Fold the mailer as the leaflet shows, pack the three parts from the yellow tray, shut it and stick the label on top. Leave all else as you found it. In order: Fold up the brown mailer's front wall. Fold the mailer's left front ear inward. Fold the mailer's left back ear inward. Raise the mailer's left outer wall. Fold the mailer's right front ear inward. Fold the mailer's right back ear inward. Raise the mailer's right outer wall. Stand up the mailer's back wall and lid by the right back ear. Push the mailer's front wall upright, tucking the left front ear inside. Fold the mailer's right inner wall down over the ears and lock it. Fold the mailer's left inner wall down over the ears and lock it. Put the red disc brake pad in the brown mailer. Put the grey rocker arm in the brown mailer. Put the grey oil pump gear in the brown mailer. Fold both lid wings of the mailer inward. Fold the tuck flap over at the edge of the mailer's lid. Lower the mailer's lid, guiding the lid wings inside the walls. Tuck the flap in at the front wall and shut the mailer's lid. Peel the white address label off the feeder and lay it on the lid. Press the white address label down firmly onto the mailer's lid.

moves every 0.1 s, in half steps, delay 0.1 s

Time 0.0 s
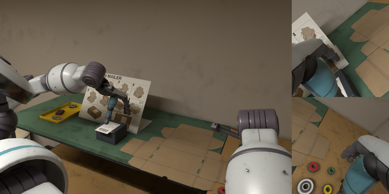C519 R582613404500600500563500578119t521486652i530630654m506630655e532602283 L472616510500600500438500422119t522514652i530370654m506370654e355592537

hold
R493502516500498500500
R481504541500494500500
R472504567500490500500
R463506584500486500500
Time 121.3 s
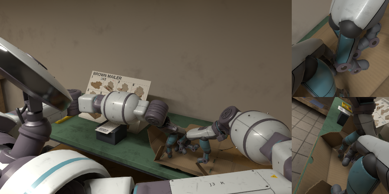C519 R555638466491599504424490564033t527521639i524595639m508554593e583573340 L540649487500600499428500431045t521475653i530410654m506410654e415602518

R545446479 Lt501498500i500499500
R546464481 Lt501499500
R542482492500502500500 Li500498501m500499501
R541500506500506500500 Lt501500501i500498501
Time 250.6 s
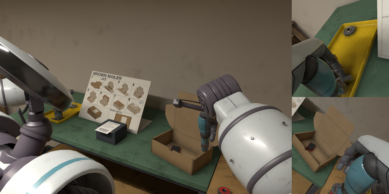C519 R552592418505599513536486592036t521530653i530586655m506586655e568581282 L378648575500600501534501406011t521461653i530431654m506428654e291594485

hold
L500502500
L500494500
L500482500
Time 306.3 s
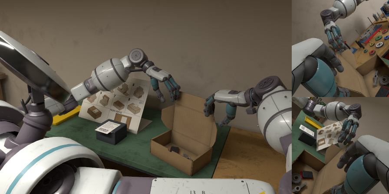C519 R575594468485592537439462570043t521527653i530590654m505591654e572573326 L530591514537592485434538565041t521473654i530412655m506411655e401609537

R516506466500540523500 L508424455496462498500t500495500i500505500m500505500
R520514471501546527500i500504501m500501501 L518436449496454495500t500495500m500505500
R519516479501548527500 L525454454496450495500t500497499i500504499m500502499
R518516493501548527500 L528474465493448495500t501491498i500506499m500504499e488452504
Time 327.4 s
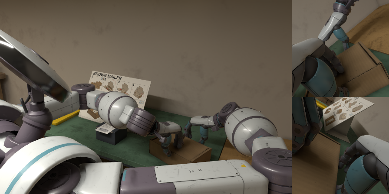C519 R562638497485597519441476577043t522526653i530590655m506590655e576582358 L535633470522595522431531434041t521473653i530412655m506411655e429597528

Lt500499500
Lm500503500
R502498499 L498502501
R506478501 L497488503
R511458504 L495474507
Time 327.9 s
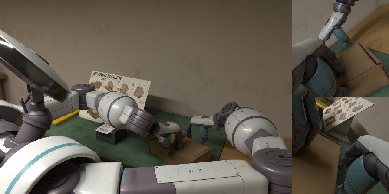C519 R562638497485597519441476577043t522526653i530590655m506590655e576582358 L534633470522595522431531435039t521472653i530412655m506412654e429597528

R511450507 L493464508m500500499e494478502
R509458505t499500500 L495468507m500498500e492478506
R507474502 L498480504e497486503
R503492500
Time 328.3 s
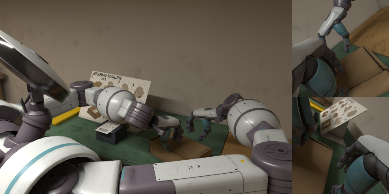C519 R565628498485597519441476577043t522526653i530590655m506590655e575578359 L533627471522595522431531434039t521472653i530412655m506413654e428594529

hold
hold
hold
R500496500 L500494500e502514496
R500486500 L500486500e504532492
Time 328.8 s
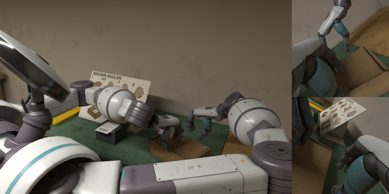C519 R565628498485597519441476577043t521526653i530590655m506590655e575578359 L533627472522595522431531434039t521472653i530412655m506412654e428593529

R500474500502500499500e496472498 L499476498e502534490
R497468500e496462498 L499468498e501526489
R497458500e494452499 L500460500e500514487
R500450500e493450501 L500454500e501506486
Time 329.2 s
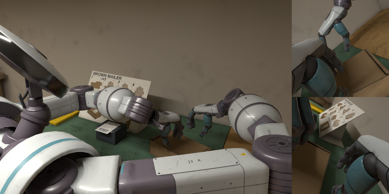C519 R565623498486597519441476577043t521526653i530590655m506590655e575572359 L533622471522595522431531434039t521472653i530412655m506412654e428599527

R502444499e493448501 L500446500e505504483
R502450499e494452499 L502450499e503496485
R500454500e494454499 L502454499502500499500e500488487
R500458500e496456501 L500458500e498482488
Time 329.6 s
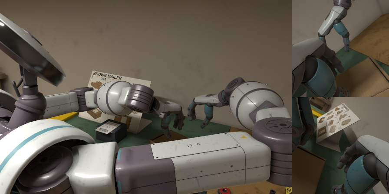C519 R565611498486597519441476577043t521526653i530590655m506590655e573562359 L533611471522595521431531434039t521472653i530412655m506412654e429600524

R500456500e496454501 L500458500e498482488
R501452502e494452499 L500454500e500480487
R501454502e496452501 L500454500e498478488
R500456500e494452499 L500456500e498476488
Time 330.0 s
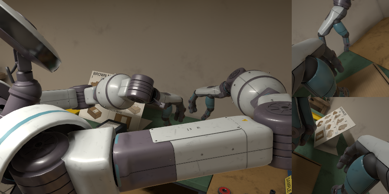C519 R565602498486597519441476577043t521526653i530590655m506590655e572552359 L533601471523595522431532434039t521472653i530412655m506412654e428596521

R500454500e494452499 L500454500e500476487
R500454500502500499500e494452499 L500454500e498474488
R500454500e494452499 L500456500e498474488
R500456500e494456499 L500456500e497474487
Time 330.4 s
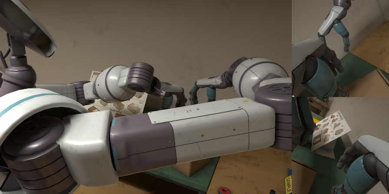C519 R565592498486597520440476577043t521526653i530590655m506590655e571542360 L533591471522595522431532435039t521472653i530412655m506412654e428590519

R500454500e493454501 L500454500e496472485
R500452500e493450501 L500452500502500499500e494468487
R500450500e491448502 L500452500e494468487
R499456498e491452502 L499456498e493472485
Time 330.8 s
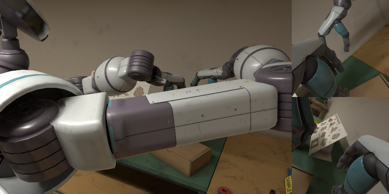C519 R565582498486597520440475577043t521526653i530590655m506590655e569531360 L533581471523595522431532435039t521472653i530412655m506412654e428584516

R500456500e490452500 L500456500e492470483
R500454500e488450502 L500456500e491468482
R500454500e487450503 L500456500e489468480
R499458498e486452501 L499458498e488468479
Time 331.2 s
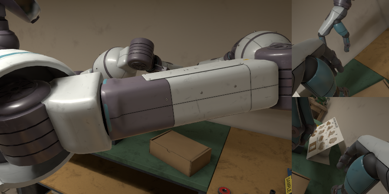C519 R565572498486597520440475576043t521526653i530590655m506590655e567521360 L533571471523595523431532435039t521472653i530412655m506412654e426577512

R499460498e484452503 L499458498e487470477
R500462500e483456504 L502462499e486474473
R501468502e479460506 L500466500e483478470
R501478502e478464508 L501476502e478482469
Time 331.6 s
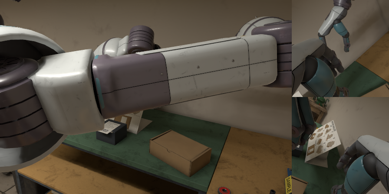C519 R565564498486597520440476577043t521526653i530590655m506590655e564511361 L533563471523595523431532435039t521472653i530412655m506412654e424571507

R500490500498500501500e481476508 L501488502497500500500e480494469
R501502502e488492507 L501500502e490514472
R501514502 L500510500498500501500e499526480
L501504502e504516492
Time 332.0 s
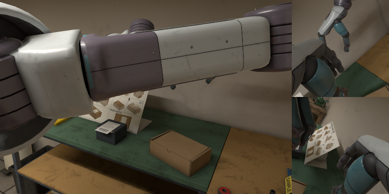C519 R565560498485597520441476577043t521526653i530590655m506590655e560506363 L533559471523595521431531434039t521472653i530412655m506412654e420570501

R503492500500500500500
hold
hold
L475514504503500495500t500497500i500503500m500502500
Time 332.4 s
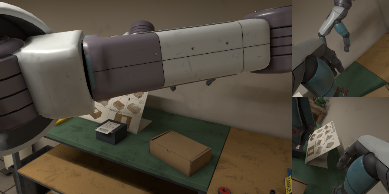C519 R565562498485597519441476577043t521526653i530590655m506590655e560507363 L534560472522595521431531434039t521472653i530412655m506412654e420572500

L452534513507500489500t500499500i500502500m500499500
L432552521510498484500t500492499i500506499m500502500
L419558524513498482500t500499500i500502500m500501500e387550522
L409566524515500480500t500498500i500502500m500501500e364550523
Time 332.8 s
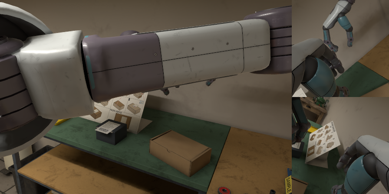C519 R565562498485597519441476577043t521526653i530590655m506590655e560507363 L525567474529592526434538435035t521469653i530415655m506413654e408579502

L403572527514500479500t501490498i500507498m500503499e345550515
L399578528514498479500t500501500i501500500m500501500e334550505
L397578529515498477500i500498501m500502501e328540495
R500498500 L399580530515498477500t499505501i500496501m500501501e327530486
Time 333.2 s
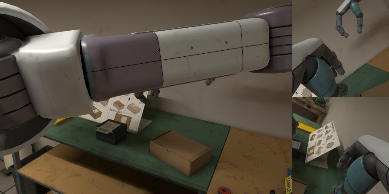C519 R565561498485597519441476577043t521526653i530590655m506590655e560507363 L506581480542584535442555440024t522462652i530420654m506415654e377589505

L399580530515500477500e327518477
L400582529515500477500e331508469
L399582530517498476500e341496462
L399582530517498476500e355486460
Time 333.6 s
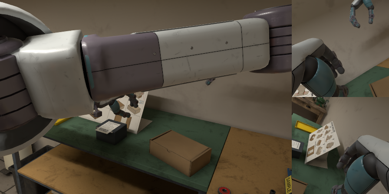C519 R565561498485597519441476577043t521526653i530590655m506590655e560507363 L485597486555571544452570447031t521467653i530417655m506416655e340594501

L399582530515498477500e370480461
L400584529515498477500e389478461
L406580533515498477500e410476465
L413574529515498480500e432478473
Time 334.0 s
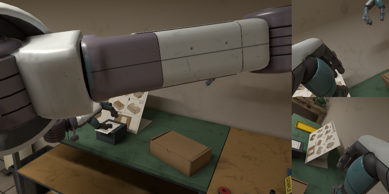C519 R565562498485597519441476577043t521526653i530590655m506590655e560507363 L464613492565555552466583455031t521467653i530416655m506416655e312590493

L423568526512500483500
L442554527511498486500
L464544529508498488500
L490536532
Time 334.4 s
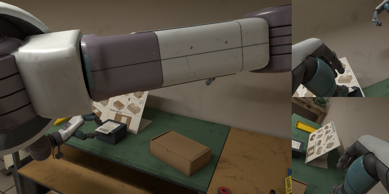C519 R565561498485597519441476577043t521526653i530590655m506590655e560506363 L448626497572541556477590463031t521467653i530416655m506416655e301586488

L509528534
L512516524
hold
hold
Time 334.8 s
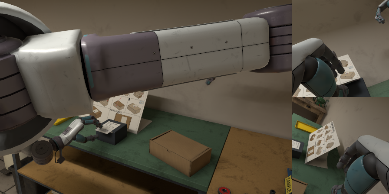C519 R565561498485597519441476577043t521526653i530590655m506590655e560506363 L447632503573538557480591465031t521467653i530416655m506416655e302588487

hold
hold
hold
L500498500
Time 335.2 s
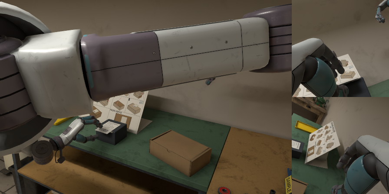C519 R565561498485597519441476577043t521526653i530590655m506590655e560506363 L447632503572538557480591465031t521467653i530416655m506416655e302588487

hold
hold
hold
L504504512
L512506524
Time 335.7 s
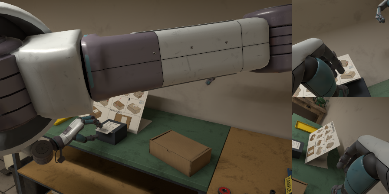C519 R565561498485597519441476577043t521526653i530590655m506590655e560506363 L447632503572538557480591465031t521467653i530416655m506416655e302588487

L515504529
L514500524t500498500i500502500m500502500
L511500520t500497500m500501500e510498510
L508500514t501493499i500504499m500502499
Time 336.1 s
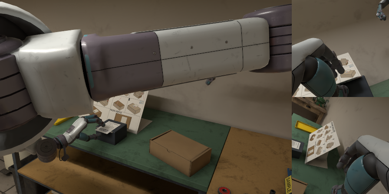C519 R565561498485597519441476577043t521526653i530590655m506590655e560506363 L450633508572538557480591465030t521467653i530417655m506417655e304589488

L506500511t500498500i500502500m500503500
L503498507t500499500i500501500m500501500
L501500504t500495499i500504500m500502500
Lt499500500i500502500
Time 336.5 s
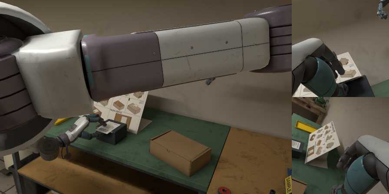C519 R565561498485597519441476577043t521526653i530590655m506590655e560506363 L451633511572538557480591465023t522463653i530420654m506419654e305588489

Lt500498500
Lt500502501m500501500
Lt500498500i500504500m500504500
Lt500496500m500505500
Li500504500m500505500
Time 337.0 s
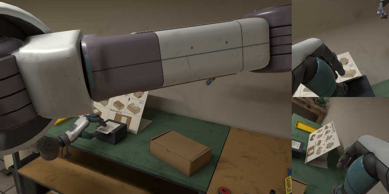C519 R565561498485597519441476577043t521526653i530590655m506590655e560506363 L451633511572538557480591465019t521461653i530423654m506422654e305588489

Lt500497500i500504500m500505500
Lt500501500i500504500m500505500
Lt500502500i500505500m500505500
Li500505500m500505500
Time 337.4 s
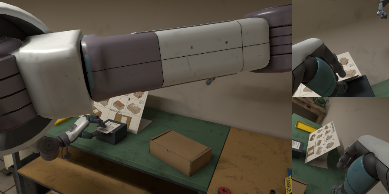C519 R565561498485597519441476577043t521526653i530590655m506590655e560506363 L451633511572538557480591465009t522458653i530428654m506429654e305588489

Li500505500m500505500
Lt500499500i500501500m500501500
Lt500492499i500503499m500501499
Lt501487497i500506497m500503498
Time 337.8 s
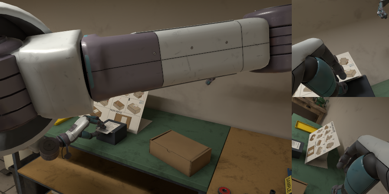C519 R565561498485597519441476577043t521526653i530590655m506590655e560506363 L451633511572538557480591465006t522460653i530434655m506434655e305588489

Lt501486496i499508497m500504498
hold
Lt501488496m500505498
hold
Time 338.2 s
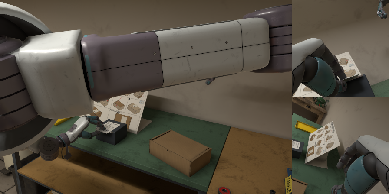C519 R565561498485597519441476577043t521526653i530590655m506590655e560506363 L451633511572538557480591465000t522455653i529438653m506434654e305588489

hold
hold
R504526486500502500500t500504500i500496500m500496500 L497494497
R509552467501504502500t500505500i500494500m500495500e508508465 L494488489
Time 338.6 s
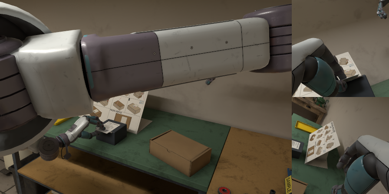C519 R565561498485597519441476577043t521526653i530590655m506590655e560506363 L451633511572538557480591465000t522455653i529438653m505434654e305588489

R514578447501506502500t500505500m500495500e510510448 L488476476
R515586436504508502500t500504499i500497499m500498499e511512440 L481464464t501488496
R514594432504506502500t501512498i499492498m500496499e509516444 L475458456t500494498m501502499
R514590437503506503500t500499500i500499500m500499500e507514451 L475452456t499497499m501500500
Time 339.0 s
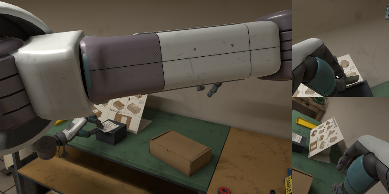C519 R567575489485597521444474579032t522532653i530584655m506584654e562509354 L449628507572539557480591465000t522451651i529437653m506438653e302586489

R512570454501506502500t500504500i500497500m500498500e504508463 L477440462i500504498m500499500
R509556467500504500500t499495501i500504501m500501501e503508475 L482432465t500495499i500505498
R503528482e501502489 L496432470498502501500t500494498i500506498m500501500
Rm500501500 L517442473497504503500t501495499i500505498m500501500
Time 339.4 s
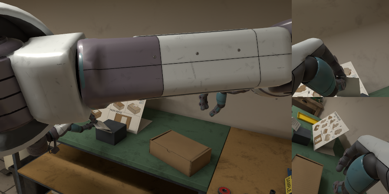C519 R570591478485596523447472581025t522536653i530581654m506582654e563511345 L444616498572539558480591464000t521452652i529437653m506437653e297580489

L549450478494506505500t500499500i500503499m500500501
L579456480489508506500t500497500i500504499e551528518
L603454478485510510500t500499500i500502499e575536526
L616450475484510513500t501498499i500503499e593540533
